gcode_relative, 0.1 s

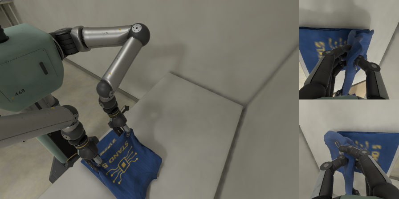R 468 -32 205, 37 -1 -93, -93 -1 -37, 4, tips 0 -4 142, 23 -15 139, 0 17 147, -23 8 145. L 469 162 207, 39 1 -92, 92 0 39, 6, tips 0 13 145, 23 -3 146, 0 -10 147, -23 -3 146. Base. Camera 763 -137 942, -33 59 -74, 83 55 7

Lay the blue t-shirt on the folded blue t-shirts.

T1 G91 G1 X-4.8 Y-0.3 Z-5.6 A0.0 B0.0 C0.0 S0.0
T2 G91 G1 X-4.8 Y-0.4 Z-5.5 A0.0 B0.0 C0.0 S0.0
